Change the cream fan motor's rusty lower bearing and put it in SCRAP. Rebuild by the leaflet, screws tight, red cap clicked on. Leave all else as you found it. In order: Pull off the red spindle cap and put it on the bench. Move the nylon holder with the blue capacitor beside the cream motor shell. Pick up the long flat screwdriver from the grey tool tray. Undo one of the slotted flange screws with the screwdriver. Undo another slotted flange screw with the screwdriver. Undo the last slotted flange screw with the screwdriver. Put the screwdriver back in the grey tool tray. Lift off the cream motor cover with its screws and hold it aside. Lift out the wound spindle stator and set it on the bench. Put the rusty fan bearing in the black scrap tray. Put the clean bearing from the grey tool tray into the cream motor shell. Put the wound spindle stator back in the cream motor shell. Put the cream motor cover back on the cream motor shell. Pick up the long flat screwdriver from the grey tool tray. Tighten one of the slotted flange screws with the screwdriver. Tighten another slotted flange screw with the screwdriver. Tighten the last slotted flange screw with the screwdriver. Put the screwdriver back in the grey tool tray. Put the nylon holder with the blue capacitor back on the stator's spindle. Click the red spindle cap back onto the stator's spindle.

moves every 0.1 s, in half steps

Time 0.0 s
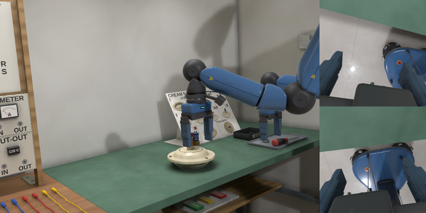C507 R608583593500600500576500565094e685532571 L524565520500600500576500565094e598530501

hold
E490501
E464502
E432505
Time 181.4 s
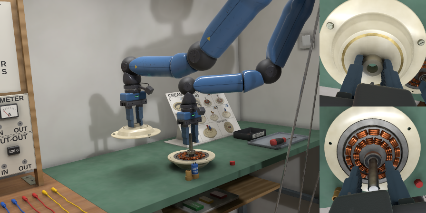C507 R525581590500600500579500562040e604513583 L470559580500600500579500562032e532494529

R502444499
R502430499
R502438499
R502456499
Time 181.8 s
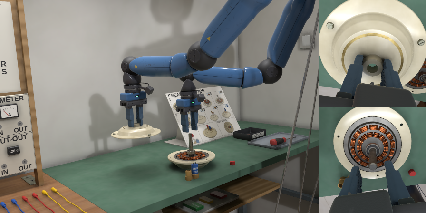C507 R525569590500600500579500562040e604514583 L470559580500600500579500562032e532494529

R502478499
hold
hold
hold
R504500502501502502508 L506496501
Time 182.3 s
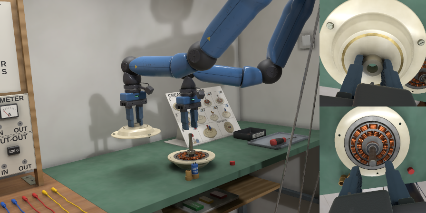C507 R525567590500600500579500562040e604513583 L470559580500600500579500562032e532494529

R525506513 L524496504
R551514524500500500500 L549496509
R578522535 L574496514
R597526547 L592494517
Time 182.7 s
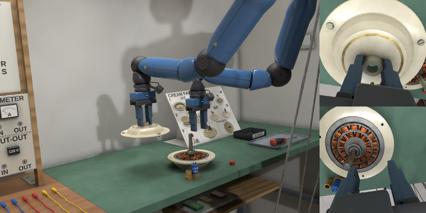C507 R534570595500600500579500561048e614517583 L479559582500600500579500562032e539500528

R607530552 L599496517
R607532552 L599496517
R605532551 L597498518
R602532551 L597498518
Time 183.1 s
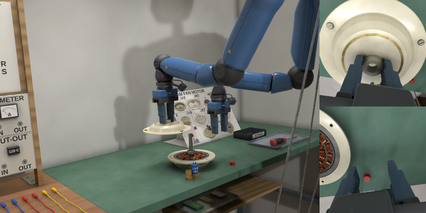C507 R561577608499600499579501561048e634521581 L504558586500600500578500562032e552508525

R602532551 L597498518
R598530549 L594500516
R579524537 L576508515
R555516526 L554520510
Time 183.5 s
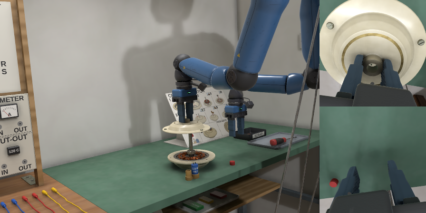C507 R578583616499600499579501561048e647521575 L521559590500600500579500562032e562512522

R529508515 L529530505
L508534502
R497500499502500499500 L497520499
hold
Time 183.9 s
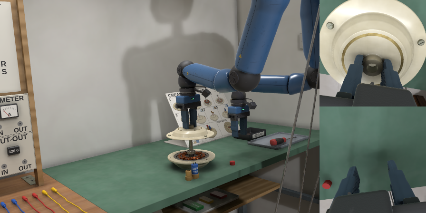C507 R581584618500600500579500561048e648521574 L524566590500600500579500562032e564513521

hold
hold
hold
hold
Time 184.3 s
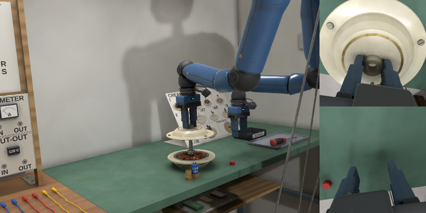C507 R582584618500600500579500561048e648521574 L525566590500600500579500562032e564513521

R498500501 L500498500
hold
hold
hold
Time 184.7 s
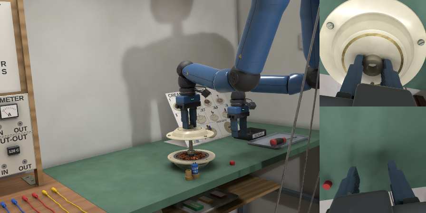C507 R581584618500600500579500561048e648521574 L524566590500600500579500562032e564513521

L502508499
L502520499
L502526499
L502526499
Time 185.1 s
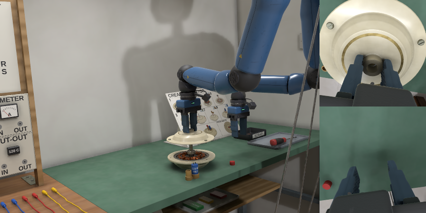C507 R581584618500600500579500561048e648521574 L525571590500600500579500562032e564513521

L501536497
L500544500
L500546500
L500544500
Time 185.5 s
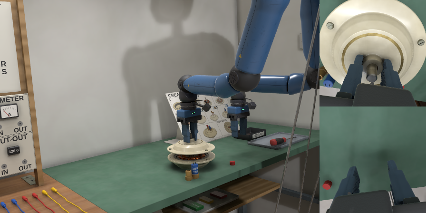C507 R581584618500600500579500561048e648521574 L524580590500600500579500562032e564513521

L502536499
L502524499
L500516500
L500514500
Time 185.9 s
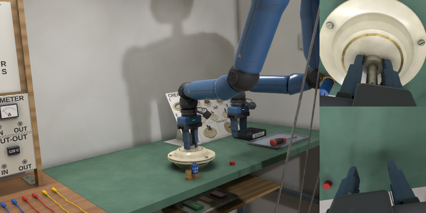C507 R581584618500600500579500561048e648521574 L525588590500600500579500562032e563513522

L500508500
hold
hold
hold
L500498500
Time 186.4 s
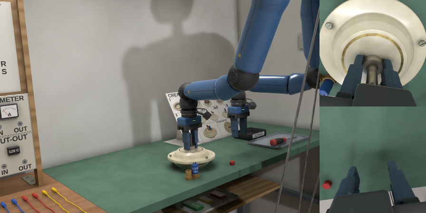C507 R582584618500600500579500561048e648521574 L525588590500600500579500562032e563512522

hold
hold
hold
L500496500
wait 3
L500500500500500500516
hold
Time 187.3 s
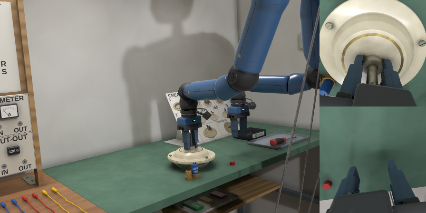C507 R581584618500600500579500561048e648521574 L524588590500600500579500562032e563513522

hold
hold
hold
L502500499
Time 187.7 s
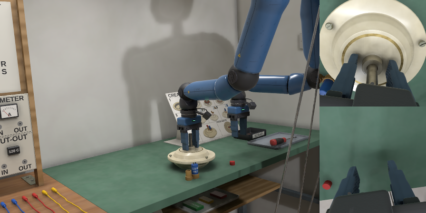C507 R581584618500600500579500561048e648521574 L524588590500600500579500562048e563512522

L502494499
L502476499
L500454500
L500430500
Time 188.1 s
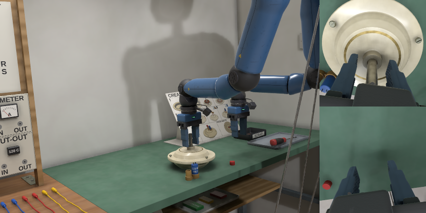C507 R581584618500600500579500561048e648521574 L525584590500600500579500562048e564513521

L500418500
L502428499
L502450499
L500476500
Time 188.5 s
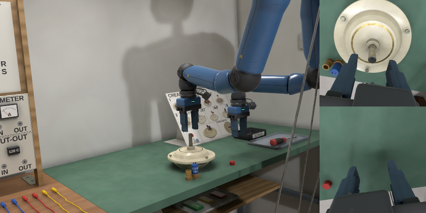C507 R581584618500600500579500561048e648521574 L525568590500600500579500562048e564513520

hold
L500500500
hold
R501500502
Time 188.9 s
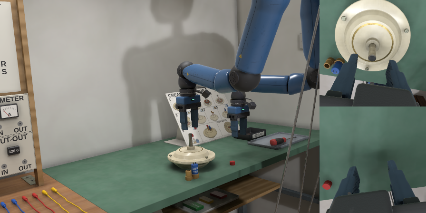C507 R581584618500600500579500561048e648521574 L525567590500600500579500562048e564513521

R500500504 L499500503 B499501500
R495500508 L495500508 B497502500
R493498512 L494498513 B494504500
R494498516 L494498516 B492505500
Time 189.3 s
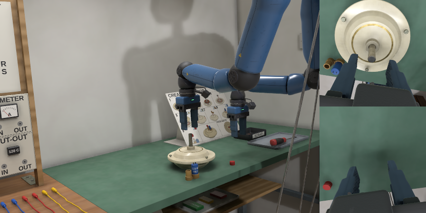C507 R581584619500600500579500561048e647521574 L524567591500600500579500562048e564512521

R493500519 L493498519 B490506499
R490498521 L490498521 B489507499
R489498524 L489498526 B488508500
R489500526 L489498526 B488508500
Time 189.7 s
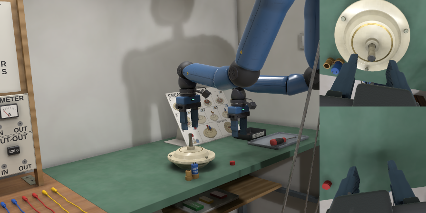C507 R582584619500600500579500561048e646521571 L525567591500600500579500562048e563510521

R487500528 L489498526 B488508500
R489500526 L487500525 B488508499
R487498525 L489500524 B489508499
R491498520 L491498523 B490507500
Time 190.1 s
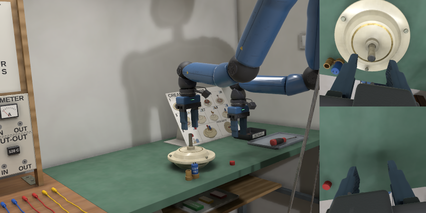C507 R581584619500600500579500561048e644521569 L525567591500600500579500562048e563506521

R492498517 L492500517 B492505500
R494500513 L494500513 B493504500
R496500512 L497500509 B496503500
L497498507
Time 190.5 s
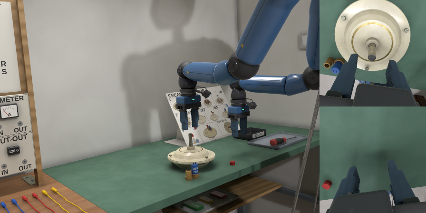C507 R582584619500600500579500561048e643521567 L525567590500600500579500562048e563503520

hold
hold
hold
L502500499
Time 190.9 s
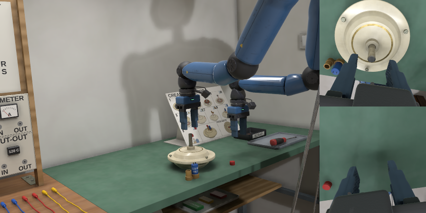C507 R581584619500600500579500561048e643521567 L524567591500600500579500562048e563503521

hold
hold
R500500500
hold
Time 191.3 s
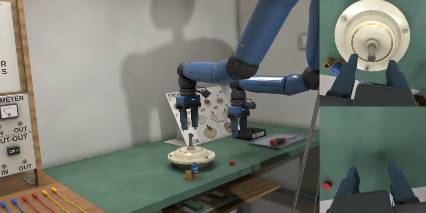C507 R582584619500600500579500561048e643521567 L525567591500600500579500562048e563503521

hold
R522500512500486500500
R547498524500468500500
R572498537500450500500
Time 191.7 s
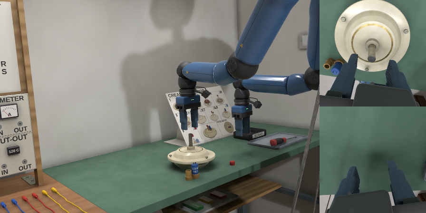C507 R588584623500600500568500573048e644521566 L524567591500600500579500562048e563503521

R588498548500438500500
R597500554500434500500
R598500555502432499500
R600500554502430499500
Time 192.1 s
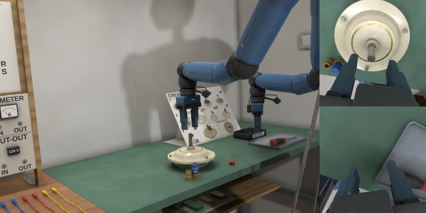C507 R609584634499600500524501597048e647521564 L525567591500600500579500562048e563503521

R600498554502430499500
R601498556502430499500
R601498556502430496500
R597498554502432496500
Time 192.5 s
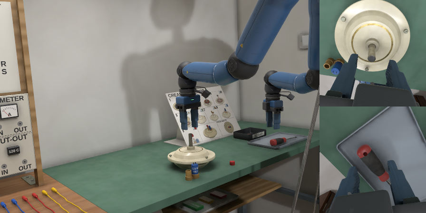C507 R631584646499600500471500596048e647521567 L524567591500600500579500562048e563503521

R592498550502436499500
R574500540502448499500
R550500529501464497500
R527498516501482497500
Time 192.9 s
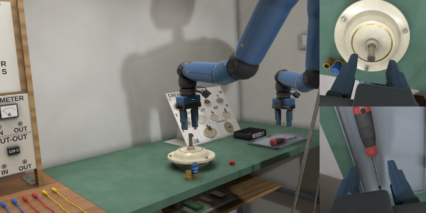C507 R645584654500600500441500580048e647521574 L525567591500600500579500562048e563503521

hold
hold
hold
hold
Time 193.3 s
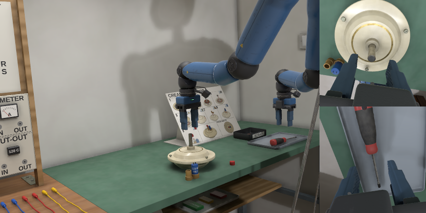C507 R646584654500600500440500580048e647520574 L524567591500600500579500562048e563503521

R492518495500500500494
R486536490
R484550487
R483556485500502500500
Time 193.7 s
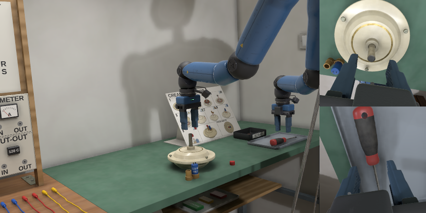C507 R643592652500600500440500580041e647521573 L525567591500600500579500562048e563503521

R488552489
R494544494
R497538499
R500532500
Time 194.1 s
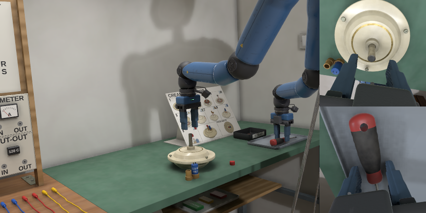C507 R641602651500600500441500580042e647520574 L525567591500600500579500562048e563503521

R501518502
hold
hold
R499498498500500500460
R499500498500500500460
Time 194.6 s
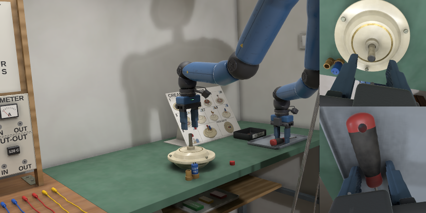C507 R641604651500600500441500580042e647520575 L525567591500600500579500562048e563503521

R500500500500500500460
hold
hold
R502498499500500500469
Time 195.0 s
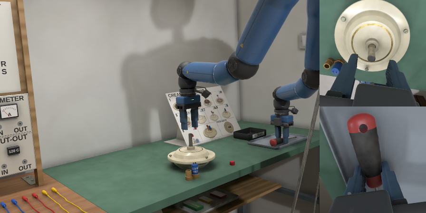C507 R641604651500600500441500580028e647520575 L525567591500600500579500562048e563503521

hold
hold
hold
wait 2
R500474500
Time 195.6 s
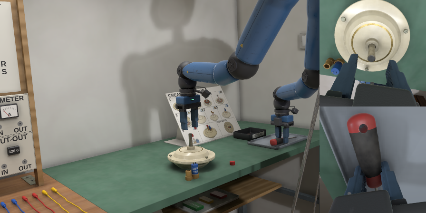C507 R642603651500600500441500580028e647520575 L525567591500600500579500562048e563503521

R494448499499500503500
R471434485493502512500
R444430472487502520500
R416442459480502532500
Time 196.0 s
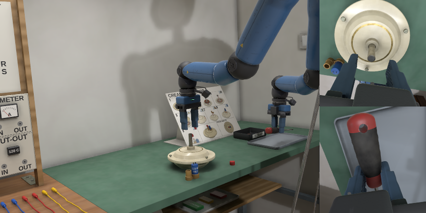C507 R633589647489599494442498581028e647521571 L525567591500600500579500562048e563503521

R396456451474504541500
R388462449472504542500
R386462450473504544500
R387460447472504545500
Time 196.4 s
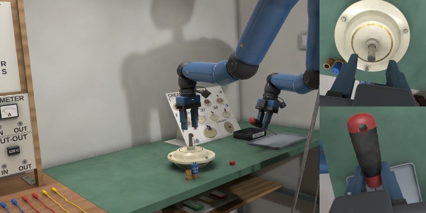C507 R609580636459588476445497583027e646521571 L524567591500600500579500562048e563503521

R389458446472504545500 L502496499500500500503
R388456449472504545500 L512474497500502500500
R389456451472504545500 L525446498500504500500
R391454449473506544500 L537418498500506500500
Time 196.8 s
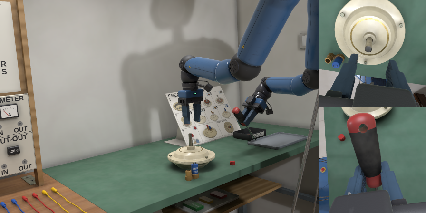C507 R584571624433564462448497585027e645521571 L528559590500600500580500560051e564504520

R393454450473506544500 L546398497503506501500
R393454450473504546500 L551390498510506505500
R395452452473506546500 L551388505520508509500
R397454455473506544500 L551398524523510509500
